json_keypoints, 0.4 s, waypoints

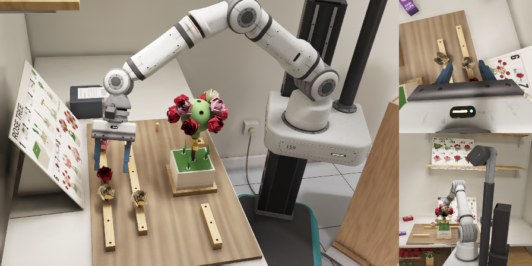R 518 -541 140, 54 6 -84, 22 -97 8, 62. Base. Camera 1344 -228 870, -82 -9 -57, -16 98 8
{"arm": {"points": [452.8, -547.9, 240.4, 508.5, -501.2, 136.5, 526.6, -581.1, 142.7]}, "base": [0.0, 0.0, 0.000]}

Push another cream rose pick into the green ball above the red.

{"arm": {"points": [467.2, -556.8, 169.6, 530.0, -510.3, 69.8, 541.6, -591.4, 72.9]}}
